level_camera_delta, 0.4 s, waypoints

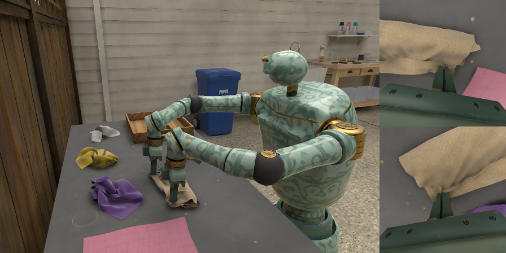R -150 538 972, -8 100 -3, 26 -1 -97, 2. L -58 537 787, -8 100 -3, 26 0 -97, 2. Base. Camera 563, 0 33 94, 100 0 0

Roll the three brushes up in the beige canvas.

R499503500500500500501 L500502500500500500501 B500500500
